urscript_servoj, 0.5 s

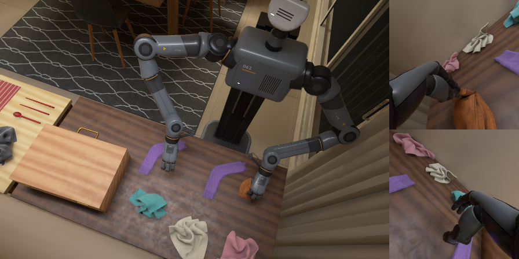R joints 74 82 -124 119 -5 -32 112, 491 -253 916, 3 0 -100, 99 15 3, 60, tips 17 8 123, 27 85 125, 6 85 124, -16 85 121. L joints 15 57 -66 113 -19 -54 92, 491 162 877, 23 -1 -97, -97 2 -23, 0, tips 15 -40 124, 23 -47 124, 6 -52 126, -13 -48 121. Torso joints 772. Base. Camera 861 -95 2074, -45 -9 -89, -34 94 8
servoj([1.2837, 1.4325, -2.1603, 2.0734, -0.0855, -0.5522, 1.9497]) # right
rq_move(95) # right
set_thumb([0.017, 0.008, 0.123]) # right
set_index([0.027, 0.085, 0.125]) # right
set_middle([0.006, 0.085, 0.124]) # right
set_ring([-0.016, 0.085, 0.121]) # right
servoj([0.2659, 0.9995, -1.1512, 1.9809, -0.3319, -0.9412, 1.5972]) # left
rq_move(255) # left
set_thumb([0.015, -0.040, 0.124]) # left
set_index([0.023, -0.047, 0.124]) # left
set_middle([0.006, -0.052, 0.126]) # left
set_ring([-0.013, -0.048, 0.121]) # left
set_torso([0.772])
set_base([0.000, 0.000, 0.0000])

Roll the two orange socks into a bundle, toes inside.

servoj([1.2831, 1.4323, -2.1601, 2.0733, -0.0864, -0.5527, 1.9502]) # right
rq_move(94) # right
set_middle([0.006, 0.084, 0.125]) # right
servoj([0.2284, 1.0623, -1.1887, 2.0402, -0.3562, -0.9143, 1.6082]) # left
rq_move(254) # left
set_thumb([0.021, -0.075, 0.107]) # left
set_index([0.022, -0.030, 0.115]) # left
set_middle([0.006, -0.039, 0.119]) # left
